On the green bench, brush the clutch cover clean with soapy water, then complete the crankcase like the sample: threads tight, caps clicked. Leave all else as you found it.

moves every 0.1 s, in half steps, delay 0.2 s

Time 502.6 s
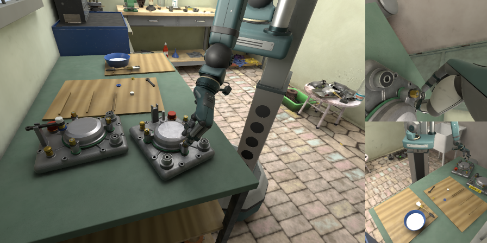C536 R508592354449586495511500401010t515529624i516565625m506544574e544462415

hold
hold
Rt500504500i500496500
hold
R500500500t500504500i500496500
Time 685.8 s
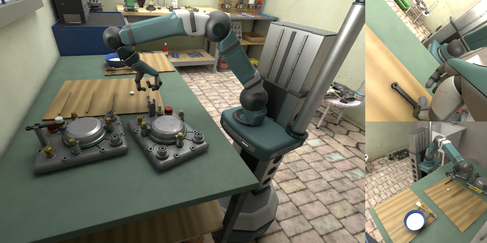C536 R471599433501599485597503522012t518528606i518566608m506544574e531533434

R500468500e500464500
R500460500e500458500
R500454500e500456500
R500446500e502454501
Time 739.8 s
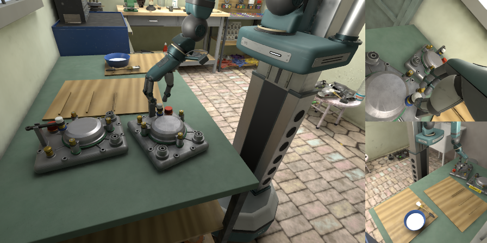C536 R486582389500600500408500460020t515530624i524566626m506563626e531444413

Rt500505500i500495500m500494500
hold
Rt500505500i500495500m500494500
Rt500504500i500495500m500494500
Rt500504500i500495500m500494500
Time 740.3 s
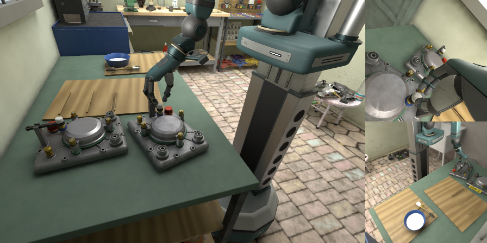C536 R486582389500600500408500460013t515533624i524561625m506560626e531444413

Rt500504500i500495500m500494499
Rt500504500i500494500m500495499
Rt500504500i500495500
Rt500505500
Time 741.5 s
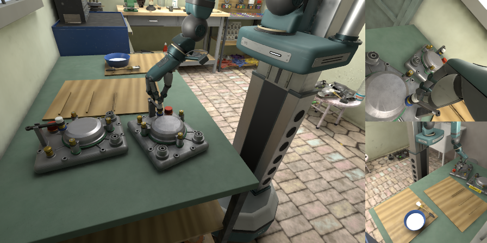C536 R486582389500600500408500460000t515542624i524550626m506549625e531444413

hold
R501498498
Rt500503499
R500500500m501499499
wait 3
R500504500
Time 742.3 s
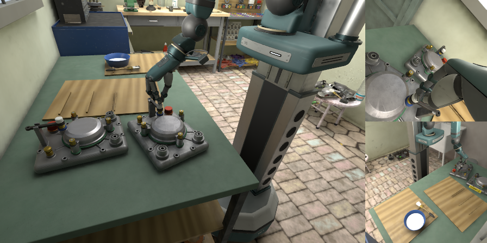C536 R486582389500600500408500460000t515542624i524550626m506550625e531444413

R500510500
R500514500
R500514500
R502516501t500504499i499497499m500498500
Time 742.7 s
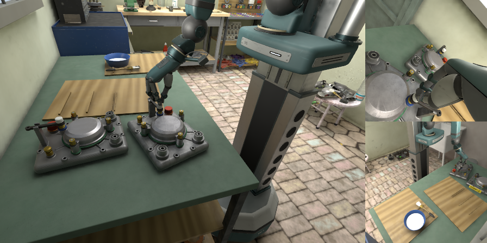C536 R486583389500600500408500460000t515542624i524550626m506550625e530444412

R502522501t501506498i499496498m500497499
R501528503i499496499
R501532503
R501534503
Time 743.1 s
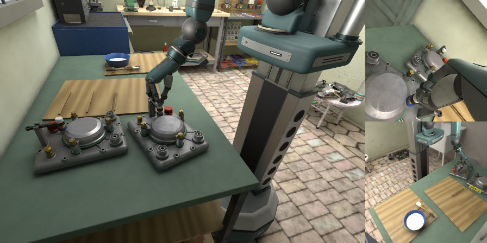C536 R486583389499600499408499460000t515541624i524550625m507548624e529445412

R501536503
hold
hold
hold
R503524503
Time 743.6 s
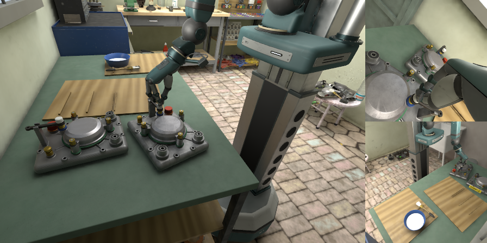C536 R486584389499600500408499460000t515541624i524549625m507548624e529446412

R503512503
R504500501
R504490501
R502488501t500507498m499498499
Rt500508498
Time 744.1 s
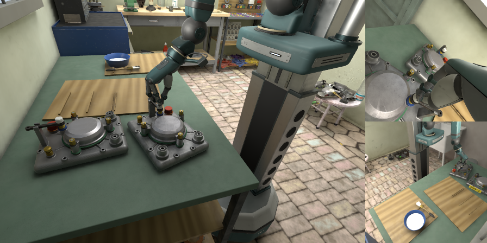C536 R486583389500600500408500460000t515541624i524549625m507549624e530445412

Rt501509497i499497498
hold
Rt501508497
Rt501507498i499499500m500498499
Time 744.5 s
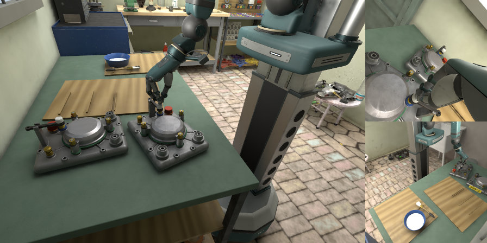C536 R486582389500600500408500460000t515542624i524549625m506549625e531444413

Rt501500499i501506501m500504500
Rt500490500i501513501m501513501
Rt500485500i502517500m500514500
Ri500514500m500513501
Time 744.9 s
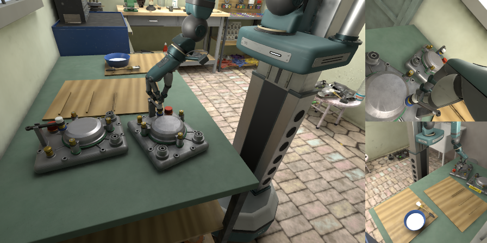C536 R486582389500600500408500460000t515542624i523549625m506550625e531444413

Ri500508499
hold
hold
hold
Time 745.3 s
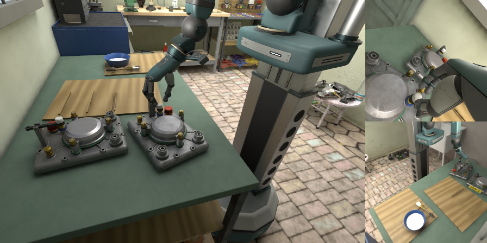C536 R486582389500600500408500460023t515528624i524565626m506565625e531444413

hold
R500502500
R500506500
R500512500
R498516499
R498518499
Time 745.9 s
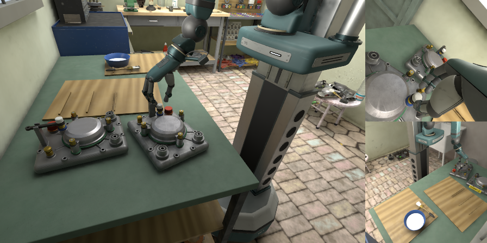C536 R486582389500600500408500460024t515527624i524566625m506566626e531444412

R497516501
R499512502
R500506500
hold
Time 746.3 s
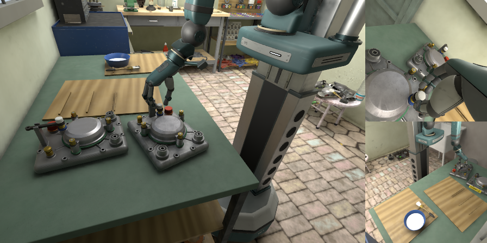C536 R486586389500600500408500460024t515527624i524566625m506566626e528447411

hold
hold
Rt500504500i500496500m500495499
hold
Rt500504500i500496500m500495500
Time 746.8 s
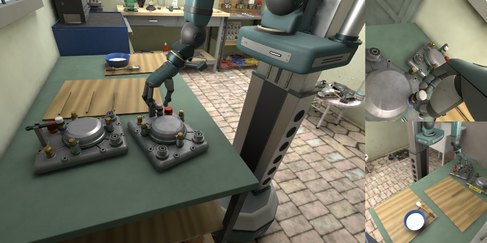C536 R486586389500600500408500460024t515527624i524566625m506566626e527448411

Rt500504500i500496500m500496500
Ri500496500m500496500
Rt500499500i500496500m500495500
Rt500501500i499500500m500499500
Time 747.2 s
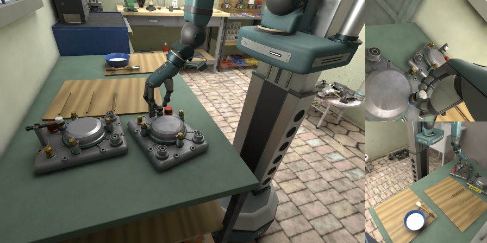C536 R486586389500600500408500460014t515531624i524560625m506560625e527448411

Rt500502500i499500500
hold
hold
Rt500502499
Rm500499499
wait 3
R500498500
R500496500
R500494500
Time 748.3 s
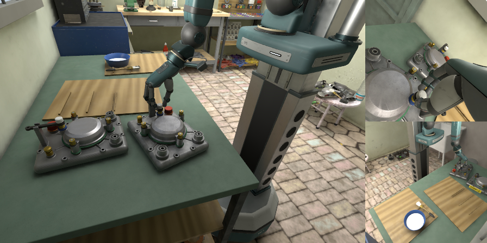C536 R486586389500600500408500460014t515531624i524560626m506560625e527448411

R500494500
hold
hold
Rt500501500
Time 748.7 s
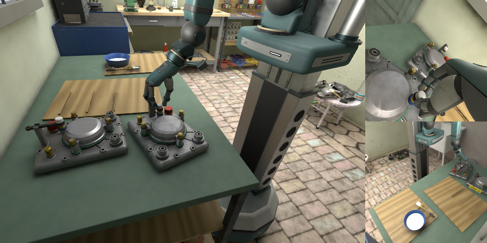C536 R486586389500600500408500460014t515531624i524560626m506560625e528447411

Rm500499500
Rt500499500i500501500m500501500
Rt500497500i500503500m500503500
Rt500495500i500505500m500505500
Rt500497500i500505500m500505500
Rt500499500i500504500
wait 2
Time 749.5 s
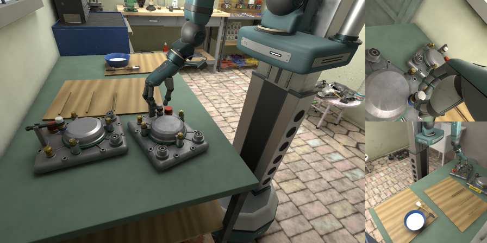C536 R486585389500600500408500460023t515527624i524565626m506565625e528447411

R500492500
R500484500i500499500
R499472504
R497462508500502500500
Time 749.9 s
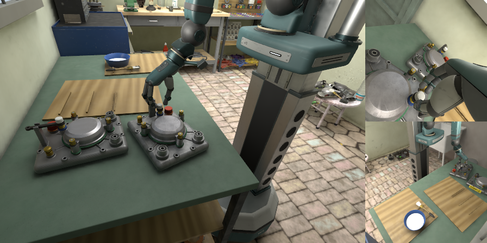C536 R486585389500600500408500460024t515527624i524567626m506566625e528446412

R494464511500504500500
R493474512
R497488509
R499496504
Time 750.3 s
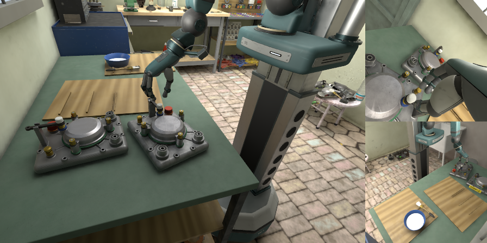C536 R485578390500600500408500462024t515527624i524566626m506566625e533441414

hold
hold
R504486501499504497500t500491500i500509500m500509500
R509470505497506497500t500489500i500511500m500511500
R516444510496510494500
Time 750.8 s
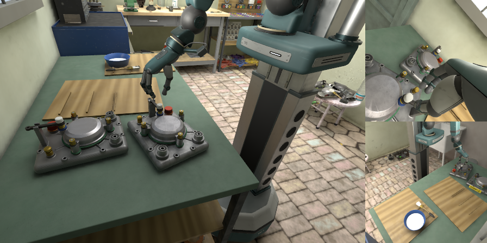C536 R485577391500600500408500462024t515527624i524566626m506566625e535440416

R523424513493514491500
R527412514493516491500
R527414514493516491500
R519434511494512494500
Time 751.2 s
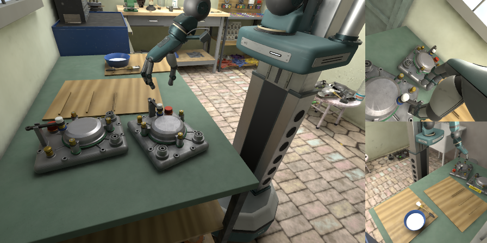C536 R488566393504600497405503468045t515517624i524577626m506577625e545433420

R512458507498508495500
R505480504499504497500
hold
hold
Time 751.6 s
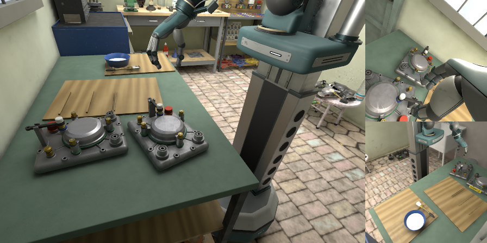C536 R493553395508599492403506477045t515517624i524577626m506577625e561426427

hold
hold
hold
hold
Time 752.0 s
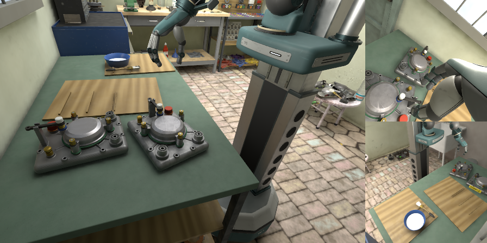C536 R493552395508599492403506477045t515517624i524577626m506577625e562425427

hold
hold
hold
hold
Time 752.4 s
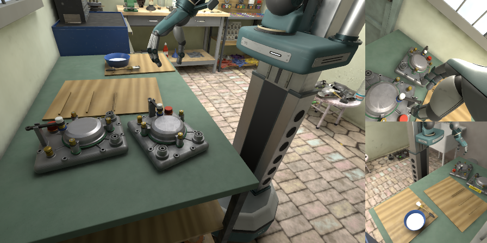C536 R493552395508599492403506477045t515517624i524577626m506577625e562425427

hold
hold
hold
hold
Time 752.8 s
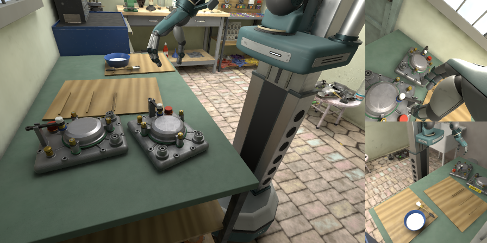C536 R493552395508599492403506477045t515517624i524577626m506577625e562425427

done
